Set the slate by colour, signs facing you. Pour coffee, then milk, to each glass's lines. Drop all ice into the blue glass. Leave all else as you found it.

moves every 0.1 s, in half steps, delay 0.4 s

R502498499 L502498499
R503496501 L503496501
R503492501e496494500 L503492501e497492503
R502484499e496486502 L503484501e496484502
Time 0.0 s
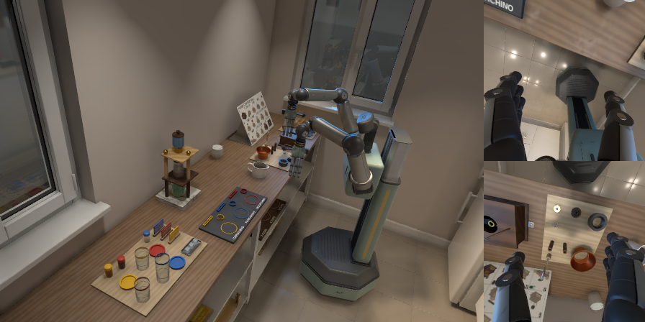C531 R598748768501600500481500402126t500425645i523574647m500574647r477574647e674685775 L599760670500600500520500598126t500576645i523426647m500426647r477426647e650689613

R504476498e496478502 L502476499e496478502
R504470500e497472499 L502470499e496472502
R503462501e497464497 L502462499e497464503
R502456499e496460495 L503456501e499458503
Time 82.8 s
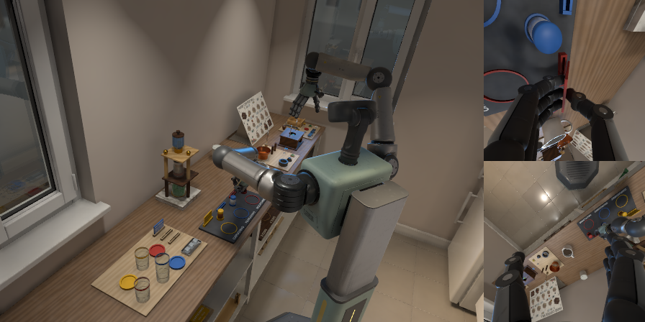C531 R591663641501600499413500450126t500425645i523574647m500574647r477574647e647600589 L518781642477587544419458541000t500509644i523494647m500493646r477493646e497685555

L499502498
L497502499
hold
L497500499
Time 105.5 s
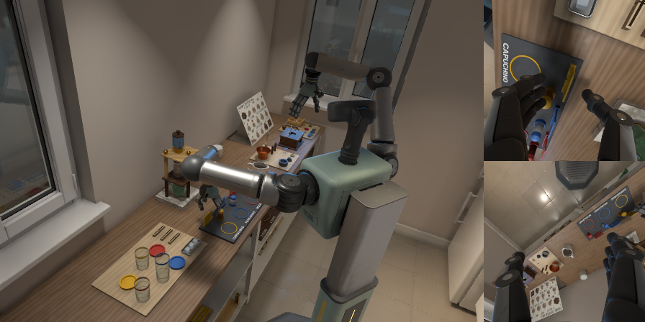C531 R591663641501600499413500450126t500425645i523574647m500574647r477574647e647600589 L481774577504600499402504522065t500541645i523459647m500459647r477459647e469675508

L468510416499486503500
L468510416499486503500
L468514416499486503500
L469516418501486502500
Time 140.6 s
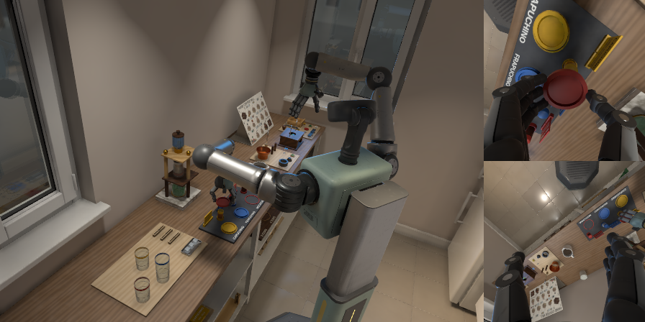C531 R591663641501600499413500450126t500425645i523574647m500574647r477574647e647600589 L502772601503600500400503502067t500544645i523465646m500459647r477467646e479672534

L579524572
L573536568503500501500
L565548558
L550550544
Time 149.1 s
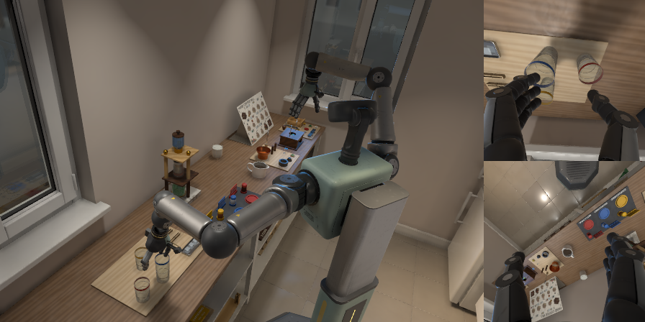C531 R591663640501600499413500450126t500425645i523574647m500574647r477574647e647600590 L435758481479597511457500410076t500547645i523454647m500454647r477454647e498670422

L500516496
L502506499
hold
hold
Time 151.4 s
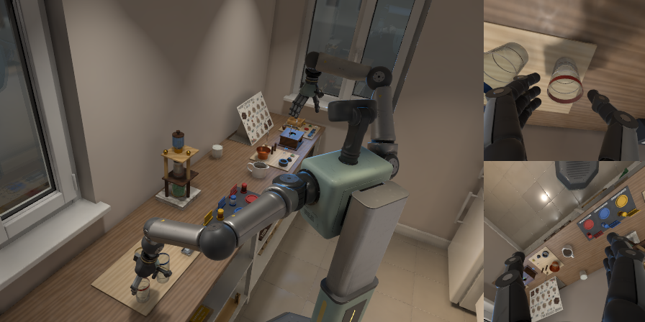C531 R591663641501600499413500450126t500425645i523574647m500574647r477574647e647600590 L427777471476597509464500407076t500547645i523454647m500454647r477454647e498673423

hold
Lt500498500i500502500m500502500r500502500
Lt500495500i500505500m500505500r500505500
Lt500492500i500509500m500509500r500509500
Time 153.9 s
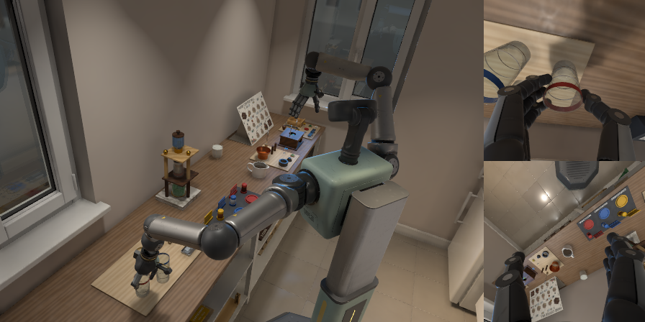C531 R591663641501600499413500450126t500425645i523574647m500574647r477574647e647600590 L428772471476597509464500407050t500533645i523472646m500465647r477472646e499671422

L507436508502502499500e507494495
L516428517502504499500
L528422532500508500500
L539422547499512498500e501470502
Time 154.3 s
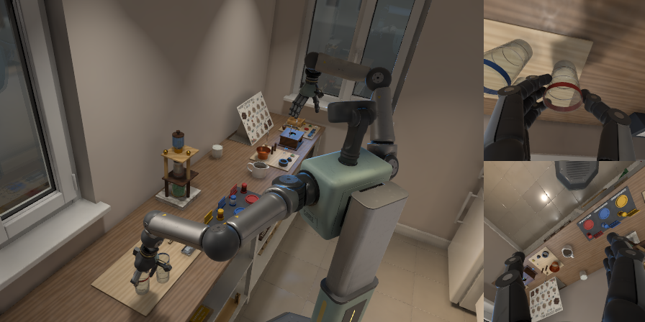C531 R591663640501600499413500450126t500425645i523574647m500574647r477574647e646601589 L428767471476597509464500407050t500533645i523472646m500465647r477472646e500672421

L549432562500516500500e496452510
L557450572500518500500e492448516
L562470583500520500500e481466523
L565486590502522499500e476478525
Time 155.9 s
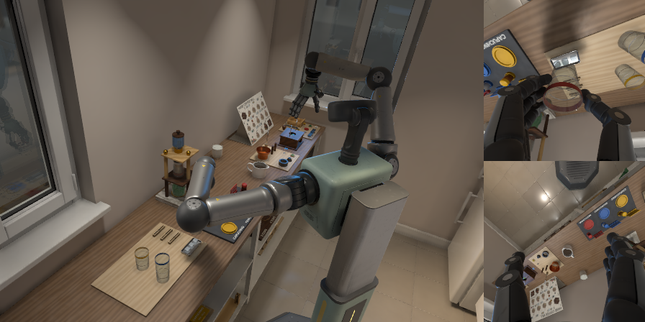C531 R591663641501600499413500450126t500425645i523574647m500574647r477574647e647600590 L475750539486597521419501442050t500533645i523472646m500465647r477472646e475676453

L571516601502526499500e484486625
L574518602502526499500e495470632
L574518602500524500500e507460633
Re493502499 L571516601500524500500e516472630
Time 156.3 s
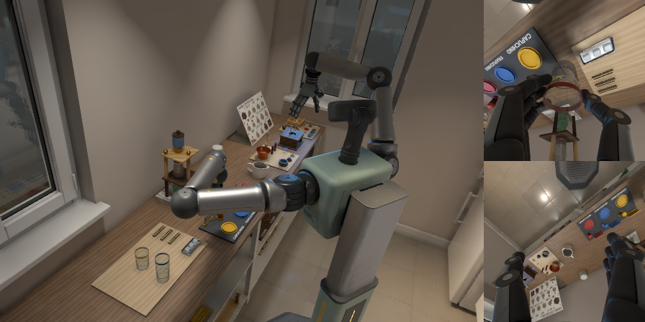C531 R591663641501600499413500450126t500425645i523574647m500574647r477574647e647600590 L489754560490597523410501456050t500533645i523472646m500465647r477472646e468680477

L571516601503526501500e526492623
L573518600502526499500
L573518600502526499500
L571518601502524499500
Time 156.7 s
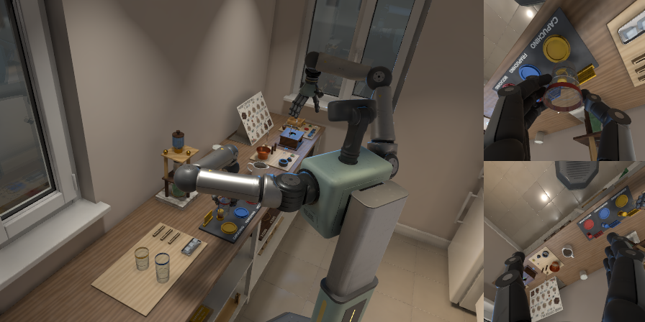C531 R591663641501600499413500450126t500425645i523574647m500574647r477574647e647600590 L504758583495597524403501474050t500533645i523472646m500465647r477472646e469673506

L571518601502524499500
L569516599502524499500e563510597
L563518595500524500500e565510586
L558518595503524501500e570520582
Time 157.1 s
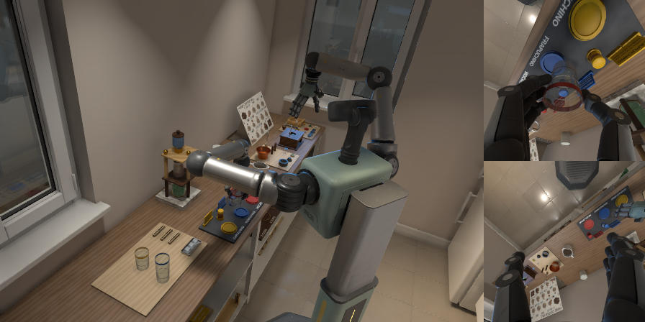C531 R591663641501600499413500450126t500425645i523574647m500574647r477574647e647600589 L518762602499597525400502491050t500533645i523472646m500465647r477472646e475675524

L549522577502520499500
L538522562502514499500
L522520538502508499500
L511516517503504501500
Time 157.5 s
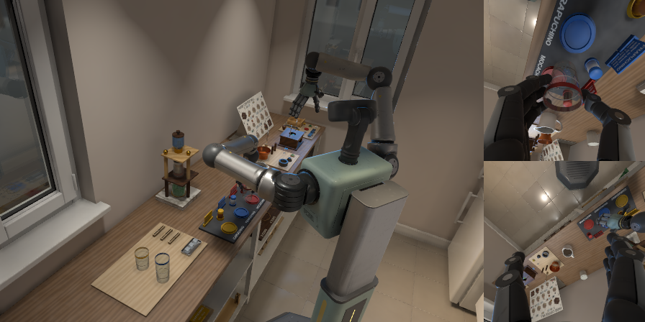C531 R591663641501600499413500450126t500425645i523574647m500574647r477574647e647600589 L534767627505597525401502511050t500533645i523472646m500465647r477472646e491679549

L503510503
L501502497500500500500
hold
hold
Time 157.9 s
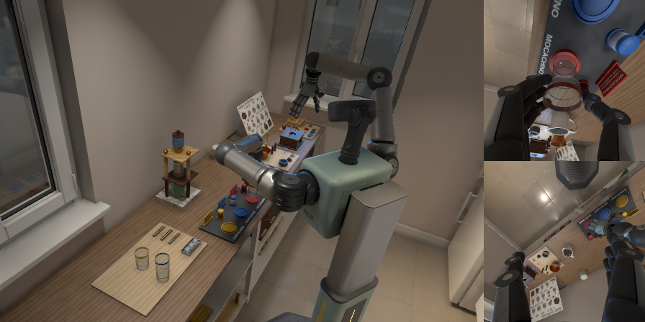C531 R592663641501600499413500450126t500425645i523574647m500574647r477574647e647600589 L539772637507597525402502518050t500533645i523472646m500465647r477472646e499681556

hold
hold
hold
L498498496
hold
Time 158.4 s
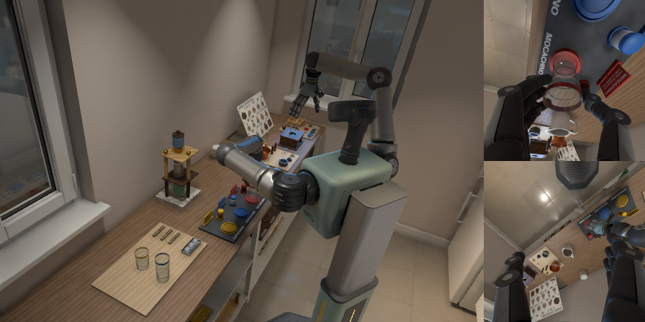C531 R591663641501600499413500450126t500425645i523574647m500574647r477574647e647600589 L540773637507597525402502519050t500533645i523472646m500465647r477472646e500682557

L498498496
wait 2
L501500497
L500502496
L500506496
L500508496
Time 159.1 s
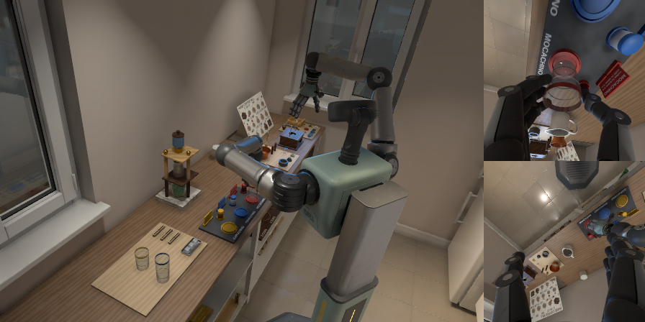C531 R591663641501600499413500450126t500425645i523574647m500574647r477574647e647600589 L539773637507597525402502519050t500533645i523472646m500465647r477472646e500682557

L503508497
L501508497
L501508497
L501508497498500501500
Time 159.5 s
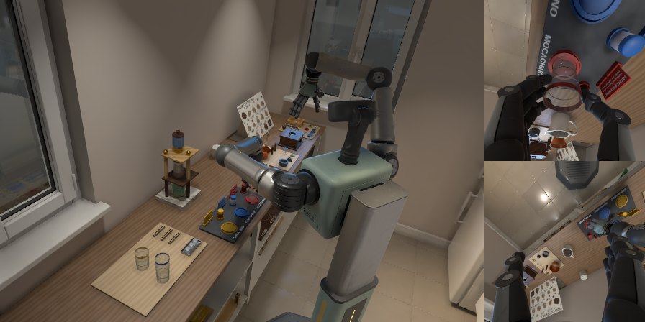C531 R591663641501600499413500450126t500425645i523574647m500574647r477574647e647600589 L539774636507597525402502519050t500533645i523472646m500465647r477472646e500683557

L501506497
hold
hold
hold
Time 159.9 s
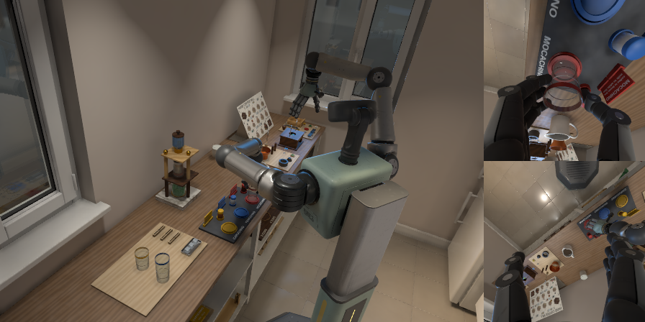C531 R591663641501600499413500450126t500425645i523574647m500574647r477574647e647600589 L539777636507597524402502519050t500533645i523472646m500465647r477472646e500685557

L499502498t500490498i500503499m500511498r500504499
Lt500497500i500501500m500503500r500501500
Lt500501500i500499500m500499500r500499500
hold
Lt500501500i500499500m500499500r500499500
Lt500501500i500499500r500499500
Lt500503500i500496500m500497500r500496500
Lt500508500i500489500m500493500r500490500
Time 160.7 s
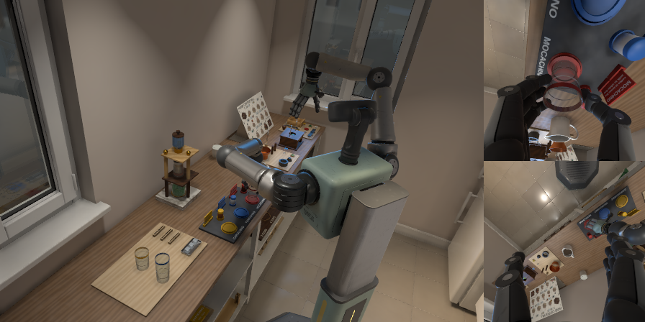C531 R591663641501600499413500450126t500425645i523574647m500574647r477574647e647600589 L539777636506597524402502519053t500534645i523471646m500464647r477471646e501685557

Lt500510500i500487500m500490500r500488500
Lt500508500m500494499
Lm500498499
Lt500502500i500498501m500501500
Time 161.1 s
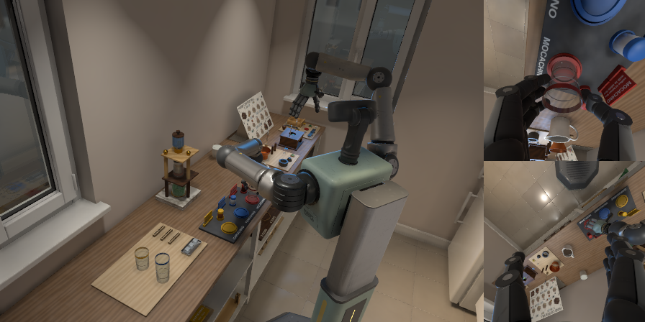C531 R591663641501600499413500450126t500425645i523574647m500574647r477574647e647600589 L539778636506597524402502519059t500537645i523467646m500461647r477467646e501685557

L501496497m500502500
L501490497
L499480498
L498468494
L492458486t500502500i500498499m500499500r500497500
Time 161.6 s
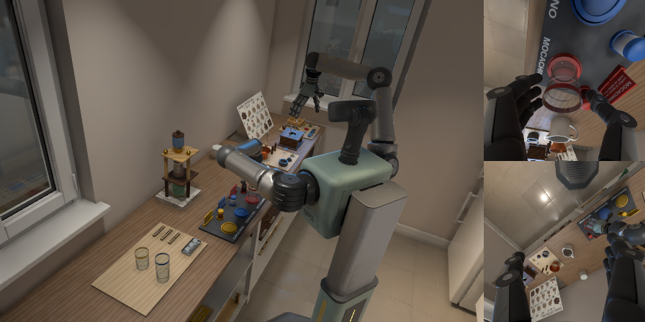C531 R591663641501600499413500450126t500425645i523574647m500574647r477574647e647600589 L539778636506597524402502519072t500544645i523457646m500455646r477458646e501685557

L478456472500496500500t500503500i500497499m500498500r500496500
L460460456498494501500t500503500i500497500
L442468437496490502500m500498500
L430478425496488500500e442482444
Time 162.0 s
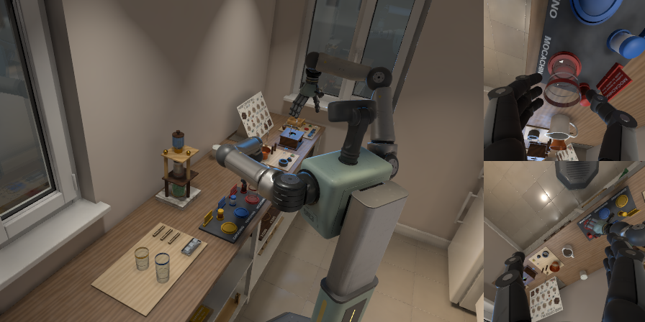C531 R591663641501600499413500450126t500425645i523574647m500574647r477574647e647600589 L539774636506597524402502519071t500544645i523457647m500456646r477458646e500683557

L424482419496488500500
L420484416494488500500
L422488415494488500500
L423488417494486500500
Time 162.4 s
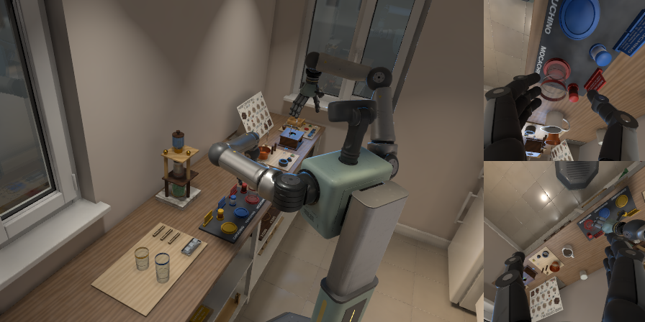C531 R591663641501600499413500450126t500425645i523574647m500574647r477574647e647600589 L529765625504597523401501513075t500547645i523454647m500455646r477454646e488677545

L425488416494486500500
L423490417496488500500e466488417
L423492417496488500500
L423494417494486500500
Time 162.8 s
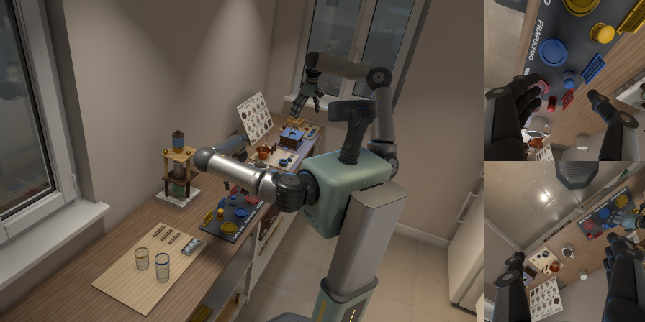C531 R591663641501600499413500450126t500425645i523574647m500574647r477574647e647600589 L512762607502598520400502504076t500547645i523454647m500454646r477454646e476676528

L423496417494486502500
L424494421496488502500
L424496419496488500500
L423498417496488500500
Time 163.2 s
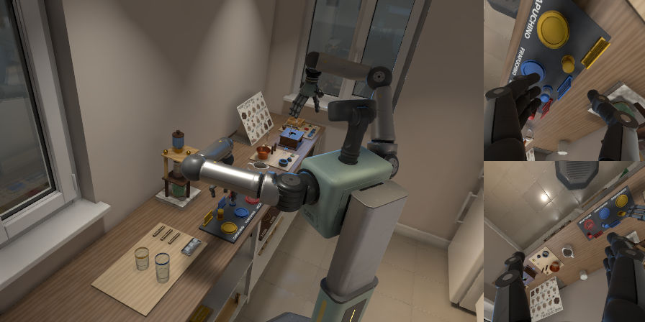C531 R591663641501600499413500450126t500425645i523574647m500574647r477574647e647600589 L497761592501599517400502495076t500547645i523454647m500454646r477454646e470674513

L423500417494486500500
L426500418494486500500
L424502419496488500500
L424504419496488500500
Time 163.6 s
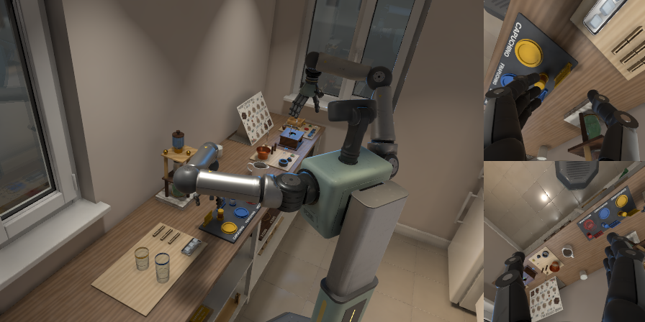C531 R591663641501600499413500450126t500425645i523574647m500574647r477574647e647600589 L477760572499599513401501484076t500547645i523454647m500454646r477454646e467675489

L423506417494486500500
L425506416494486500500
L426508420496488500500
L423508417496488500500
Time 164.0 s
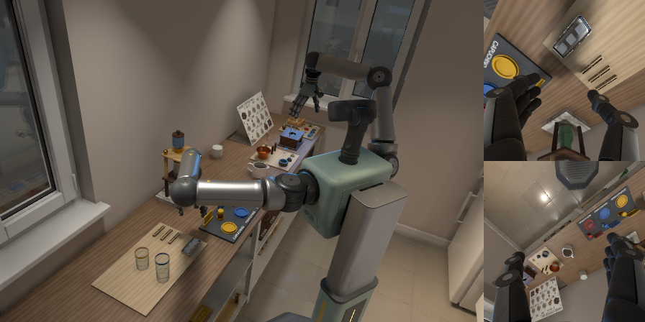C531 R591663641501600499413500450126t500425645i523574647m500574647r477574647e647600590 L460761554498600510403501475076t500547645i523454647m500454646r477454646e468676474

L423510417496486500500
L424512419496486500500
L424514421496488500500
L431514427496490500500
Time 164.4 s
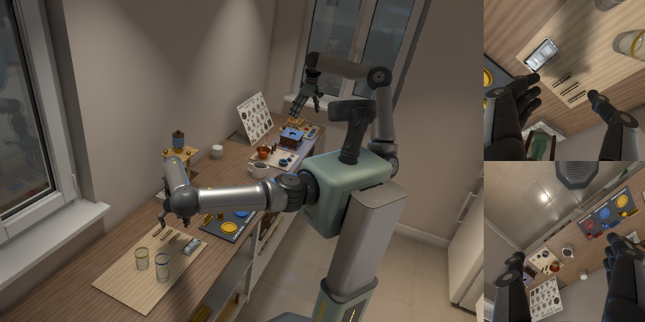C531 R591663641501600499413500450126t500425645i523574647m500574647r477574647e647600590 L443763536499600506406501465076t500547645i523454647m500454646r477454646e471676465

L442516437496490500500
Re494504500 L457516453496492502500e495498515
L476512473
L490506487499498503500
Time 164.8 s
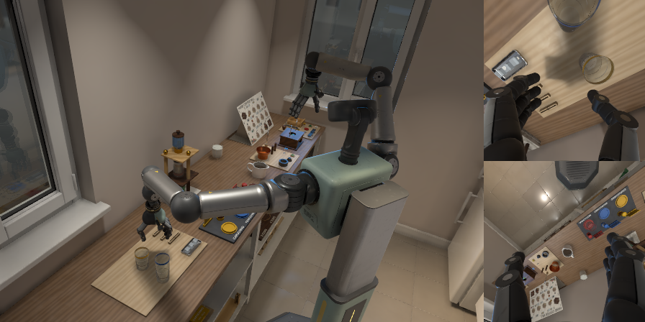C531 R591663640501600499413500450126t500425645i523574647m500574647r477574647e647600590 L427766520500600503410501457076t500547645i523454647m500454646r477454646e471677462

L500504494
hold
L502498499500500500500
hold
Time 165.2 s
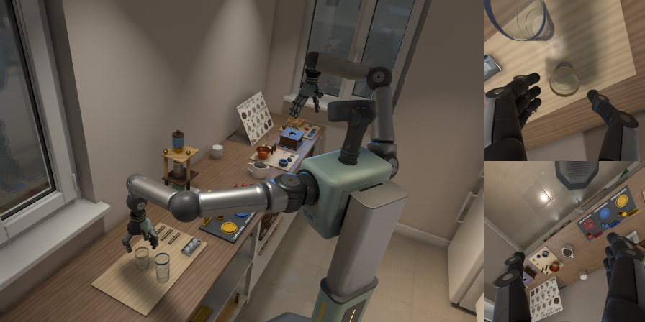C531 R591663641501600499413500450126t500425645i523574647m500574647r477574647e647600590 L417770510500600501412500452076t500547645i523454647m500454646r477454646e471677464

L504498498
hold
L506502500
L509508501500498500500
